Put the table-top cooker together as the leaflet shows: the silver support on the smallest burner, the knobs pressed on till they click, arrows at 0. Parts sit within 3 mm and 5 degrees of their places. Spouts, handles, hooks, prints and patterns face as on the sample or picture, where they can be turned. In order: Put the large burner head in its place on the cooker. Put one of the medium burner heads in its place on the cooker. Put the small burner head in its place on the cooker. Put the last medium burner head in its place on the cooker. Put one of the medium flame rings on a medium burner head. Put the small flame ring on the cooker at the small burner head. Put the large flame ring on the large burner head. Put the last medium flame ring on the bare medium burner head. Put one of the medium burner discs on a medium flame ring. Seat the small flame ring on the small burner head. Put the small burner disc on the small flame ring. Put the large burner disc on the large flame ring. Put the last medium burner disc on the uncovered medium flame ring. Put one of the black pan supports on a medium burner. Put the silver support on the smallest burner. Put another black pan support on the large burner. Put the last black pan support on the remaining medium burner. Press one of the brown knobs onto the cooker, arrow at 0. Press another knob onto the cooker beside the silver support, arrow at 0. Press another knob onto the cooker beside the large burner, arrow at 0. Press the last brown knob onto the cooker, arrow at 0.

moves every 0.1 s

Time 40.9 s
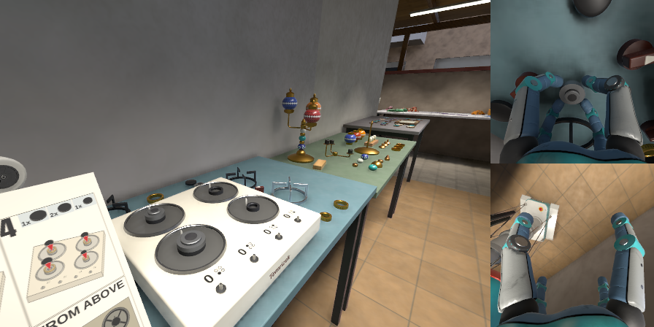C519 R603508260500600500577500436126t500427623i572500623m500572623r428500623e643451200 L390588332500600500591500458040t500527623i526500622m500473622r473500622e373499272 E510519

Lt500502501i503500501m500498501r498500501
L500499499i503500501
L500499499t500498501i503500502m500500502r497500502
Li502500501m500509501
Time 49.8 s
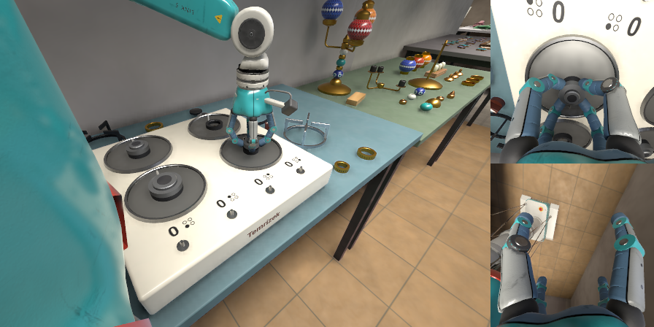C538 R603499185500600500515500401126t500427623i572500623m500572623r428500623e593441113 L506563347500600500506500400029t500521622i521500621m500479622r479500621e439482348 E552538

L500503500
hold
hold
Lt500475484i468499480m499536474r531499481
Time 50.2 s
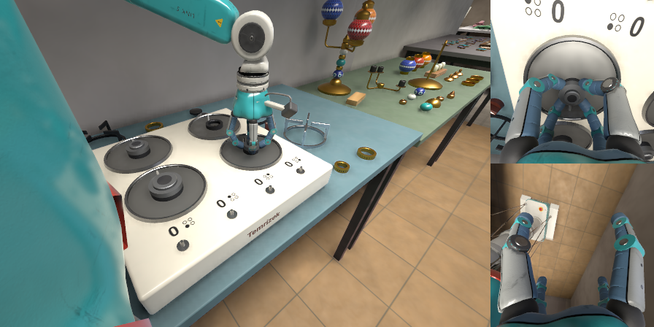C538 R603499185500600500515500401126t500427623i572500623m500572623r428500623e593441113 L506564347500600500506500400029t500521622i521500621m500479622r479500621e439483348 E552538

Lt500491496i488500495m500515494r512500495
Lt500501500i501500500m500499500r499500500
Lt500502500i502500500m500498500r498500500
Lm500498500
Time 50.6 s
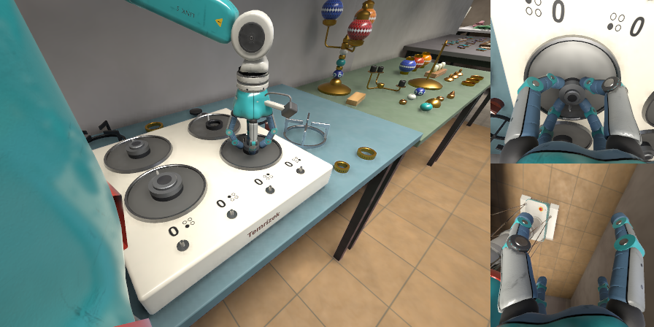C538 R603499185500600500515500401126t500427623i572500623m500572623r428500623e593441113 L506564347500600500506500400034t500524622i524500621m500477623r477500622e439483348 E552538

hold
L499497499t500503500i503500500m500496500r497500500
L499485500t500506500i507500501m500494500r493500501
L498472502500499500500i507500501m500494500
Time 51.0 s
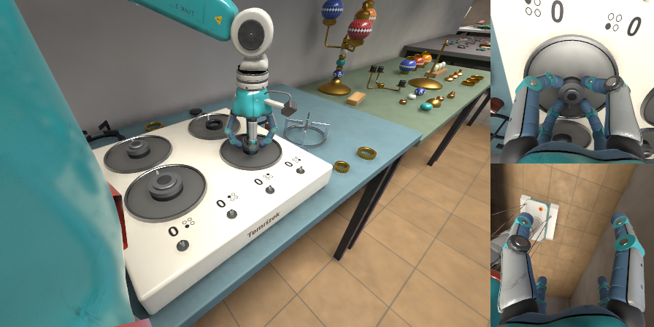C538 R603499185500600500515500401126t500427623i572500623m500572623r428500623e593441113 L506561347500600500506500400040t500527622i527500622m500473623r474500622e438481348 E552538

L486471511500494500500t500504500i504500501
L473477521500489500500t500502501r498500501
L465485528500486500500i500500501
L462491530500485500500i500500501
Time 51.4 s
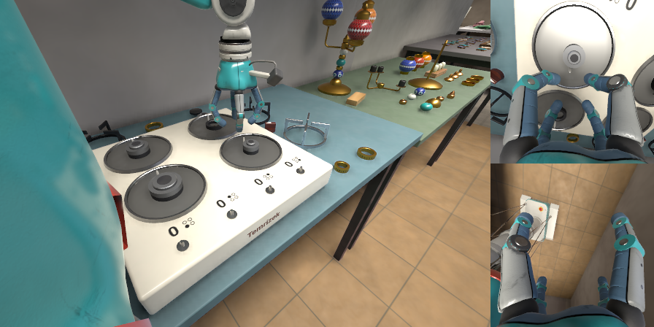C538 R603499185500600500515500401126t500427623i572500623m500572623r428500623e593441113 L496552355500600500520500402048t500531623i531500623m500469623r469500623e429472347 E552538

L462495530500485500500
L462497530500486500500
L461497531500486500500
L462497530500485500500
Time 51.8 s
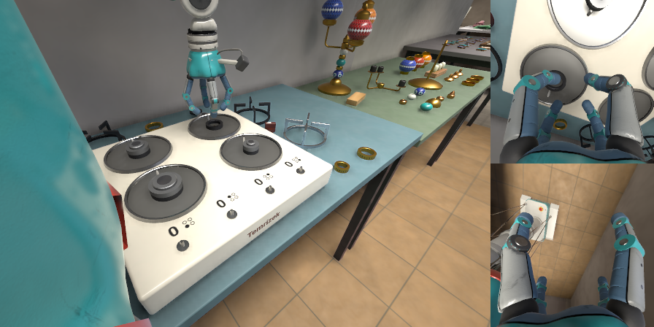C538 R603499185500600500515500401126t500427623i572500623m500572623r428500623e593441113 L479550369500600500541499409048t500531623i531500623m500469623r469500623e419465343 E552538

L467497526501487500500
L473497521501490501500
L484498512500494501500
L495499504
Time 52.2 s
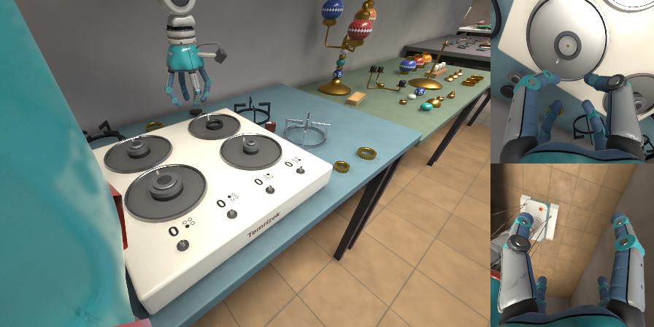C538 R603499185500600500515500401126t500427623i572500623m500572623r428500623e593441113 L467550378500600500555500416048t500531623i531500623m500469623r469500623e415462341 E552538

hold
hold
hold
hold
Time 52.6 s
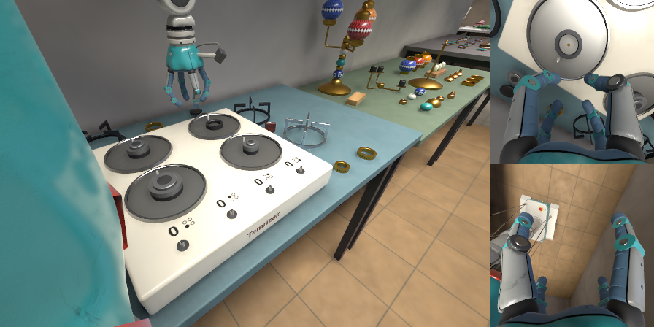C538 R603499185500600500515500401126t500427623i572500623m500572623r428500623e593441113 L467550378500600500555500417048t500531623i531500623m500469623r469500623e415463341 E552538

B504500501
B514500504
B528500507
B541501512
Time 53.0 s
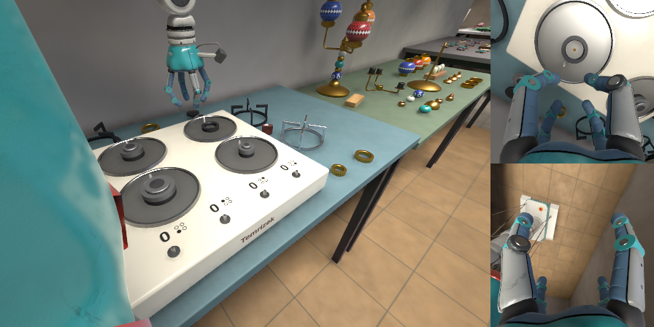C538 R603498185500600501515501401126t500427623i572500623m500572623r428500623e594441114 L468549379500600500555500416048t500531623i531500623m500469623r469500623e416463342 E552538

B550501517
B555501518
B556501518
B553502516
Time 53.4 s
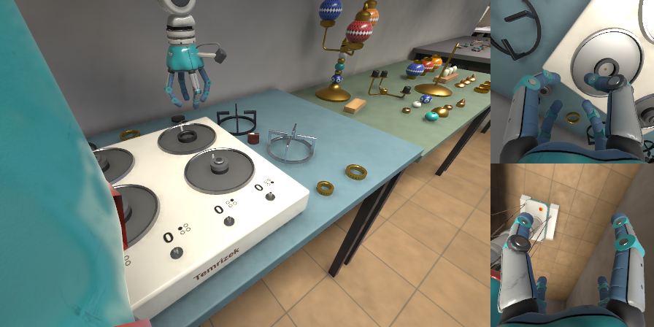C538 R603499185500600500515500401126t500427623i572500623m500572623r428500623e593441113 L467550378500600500555500416048t500531623i531500623m500469623r469500623e415463341 E552538

B545502512
B533503506
B519503500
hold
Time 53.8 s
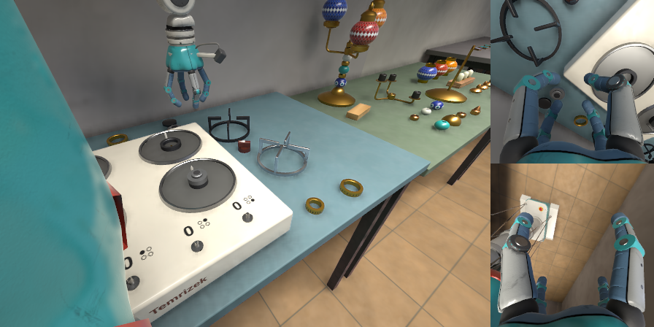C538 R603499185499600500515500401126t500427623i572500623m500572623r428500623e592441112 L467550378499600500555500416048t500531623i531500623m500469623r469500623e414462340 E552538

hold
hold
hold
hold
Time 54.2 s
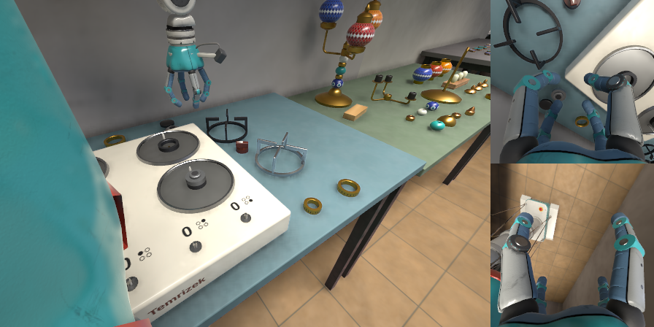C538 R603499185500600500515500401126t500427623i572500623m500572623r428500623e593441113 L467550378500600500555500416048t500531623i531500623m500469623r469500623e415463341 E552538

hold
hold
hold
hold
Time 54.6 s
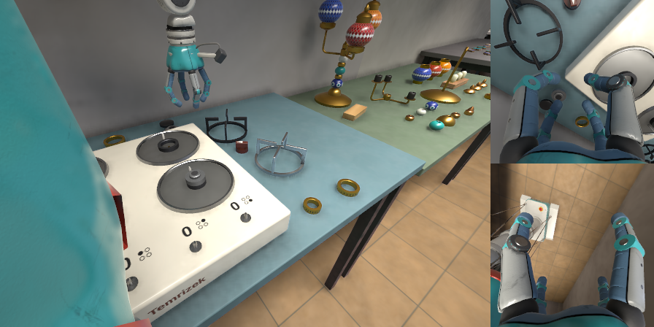C538 R603499185500600500515500401126t500427623i572500623m500572623r428500623e593441113 L467550378500600500555500416048t500531623i531500623m500469623r469500623e415463341 E552538

hold
L489503507500492500500t500506500i506500500m500494500r494500500 B500500500
L478507514500485500500
L474509518500482500500
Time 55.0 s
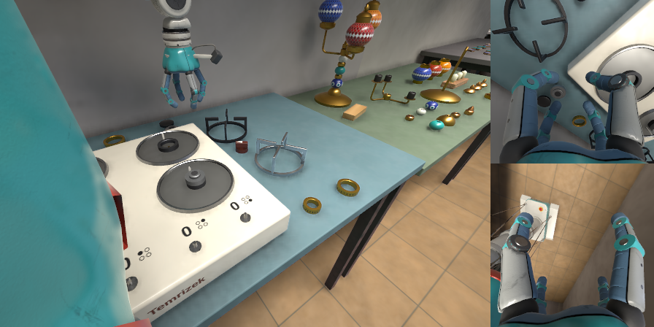C538 R603499185500600500515500401126t500427623i572500623m500572623r428500623e593441113 L463551381500600500564500423056t500535623i534500623m500465623r465500623e415463341 E552538

L474509518500482500500
L475511517500481500500
L476513516501481500500
L477516515501482500500
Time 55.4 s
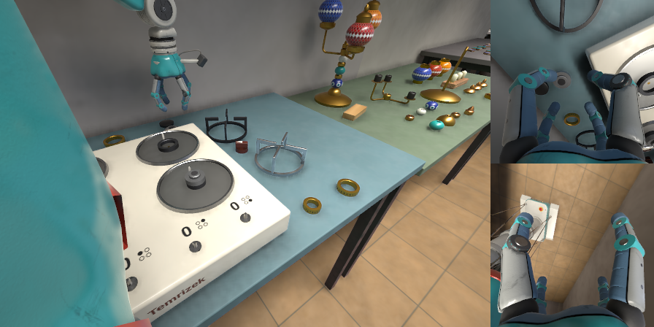C538 R603499185500600500515500401126t500427623i572500623m500572623r428500623e593441113 L452557389500600500583500444060t500537623i537500623m500463623r463500623e414466341 E552538

L479519514500482500500
L485523510500482500500
L490524506500484501500
L495515502500490500500
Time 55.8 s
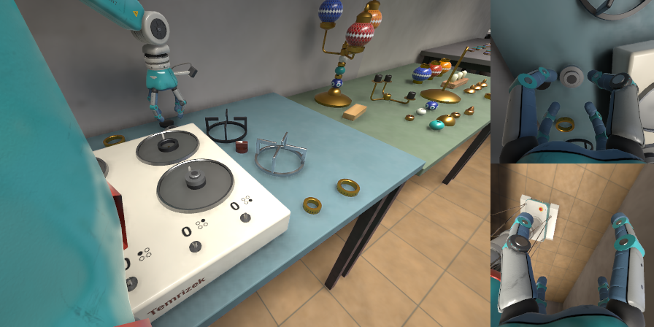C538 R603499185500600500515500401126t500427623i572500623m500572623r428500623e593441113 L445567394500600499595500468060t500537623i537500623m500463623r463500623e416473342 E552538

hold
L500499500
hold
hold
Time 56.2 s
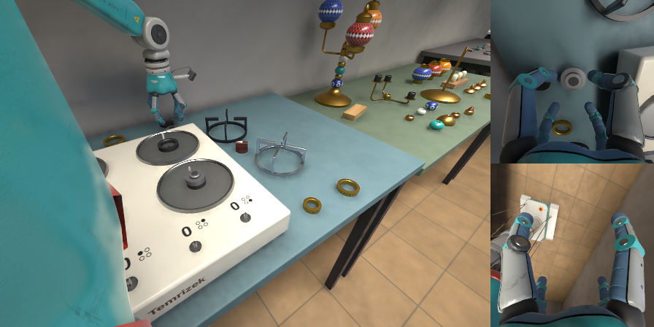C538 R603499185500600500515500401126t500427623i572500623m500572623r428500623e593441113 L445568394500600500596499471060t500537623i537500623m500463623r463500623e416474342 E552538

hold
hold
L500505498
L500513497501500501500
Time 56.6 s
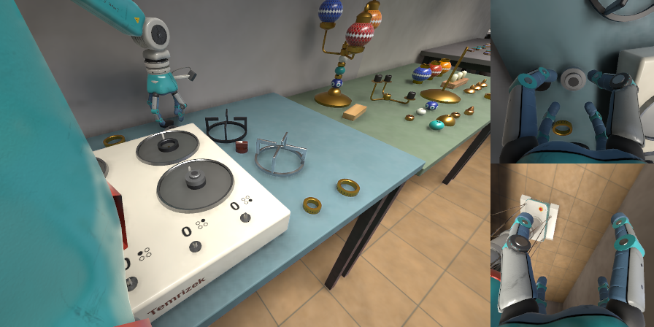C538 R603499185500600500515500401126t500427623i572500623m500572623r428500623e593441113 L445569394500600500596500471060t500537623i537500623m500463623r463500623e416475342 E552538

L500520498
L500521500500500500500t500497500i497500500m500503500r503500500
L500517499t500493499i490500498m500509498r510500498
L500511500t500498500i498500500m500502500r502500500
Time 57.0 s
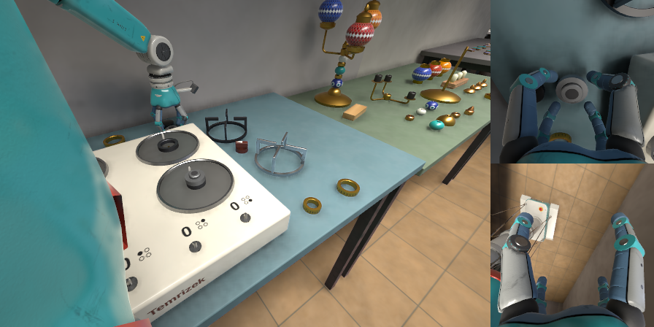C538 R603499185500600500515500401126t500427623i572500623m500572623r428500623e593441113 L445578394500600500596500471055t500534623i534500623m500466623r466500623e419481342 E552538

L499505500
hold
hold
Lt500496500i495500500m500504500r504500500
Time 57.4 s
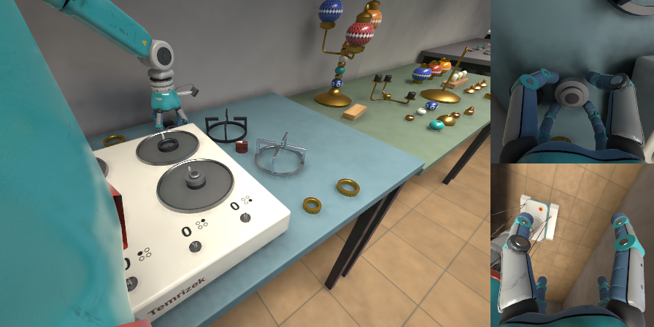C538 R603499185500600500515500401126t500427623i572500623m500572623r428500623e593441113 L445580394500600500596500471055t500534623i534500623m500466623r466500623e419482342 E552538

Lt500491500i492500500m500508500r508500500
Lt500490497i486500496m500514496r514500496
Lt500498500i497500500m500502500r502500500
Lt500490497i486500495m500514496r514500496
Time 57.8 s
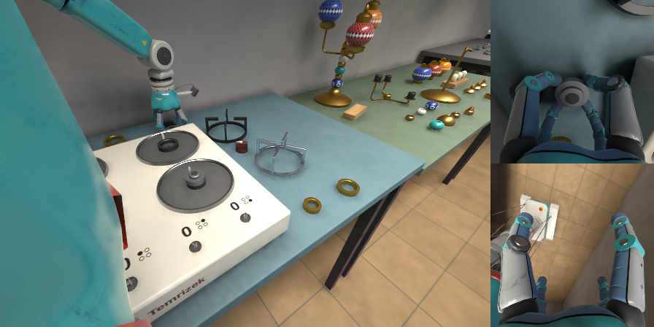C538 R603499185500600500515500401126t500427623i572500623m500572623r428500623e593441113 L445580394500600500596500471044t500528623i528500623m500471623r471500623e419482342 E552538

Lt500477489i468500483m500531484r532500484
Lt500466479i456500467m500544468r544500468
Lt500466478i455500465m500544466r544500466
Lt500467479i456500466m500544467
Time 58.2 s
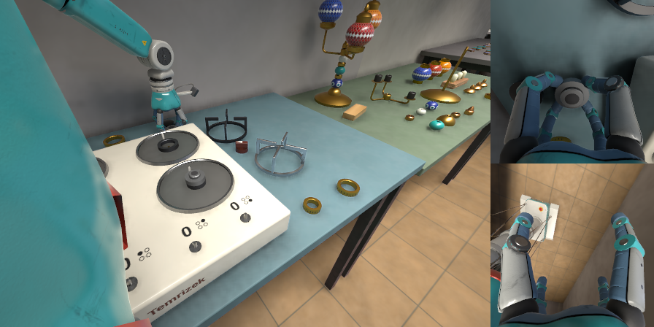C538 R603499185500600500515500401126t500427623i572500623m500572623r428500623e593441113 L445580394500600500596500471040t500526622i526500622m500473622r473500622e419482342 E552538

Li456500467
hold
hold
L500481500
